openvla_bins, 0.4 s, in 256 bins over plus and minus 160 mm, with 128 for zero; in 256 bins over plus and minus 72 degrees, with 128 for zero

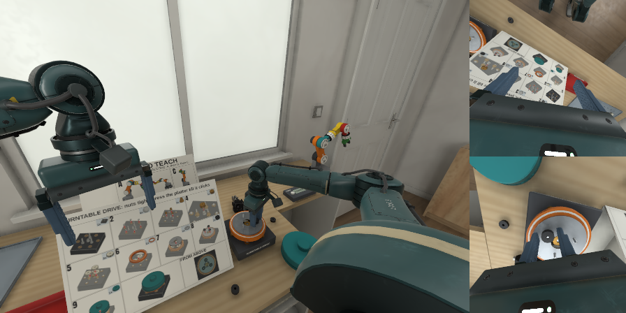R 81 239 652, 0 91 41, -60 33 -73, 36. L -210 106 302, 0 91 40, -74 27 -62, 110. Base. Camera 574, 0 -91 -40

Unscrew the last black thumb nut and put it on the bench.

128 128 127 128 211 166 82 128 128 128 128 128 128 255 128 128 128
